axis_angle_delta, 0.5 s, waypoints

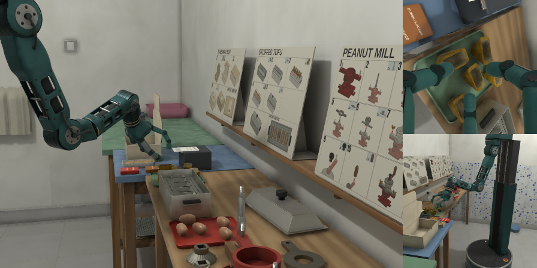R 593 4 895, 57 -37 -74, -7 -91 40, 50, tips 0 -33 152, 29 17 152, -28 16 152. Base. Camera -483 -1101 1259, 75 64 -19, 65 -76 0

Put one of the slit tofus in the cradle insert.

position: 2.4 -0.6 -0.3; rotation: 0.54 0.34 -0.77 17.9; gripper: 4.9; thumb: 0.0 0.0 0.1; index: 0.0 0.0 0.0; middle: 0.0 0.0 0.0
base: 0.0 0.0 0.0
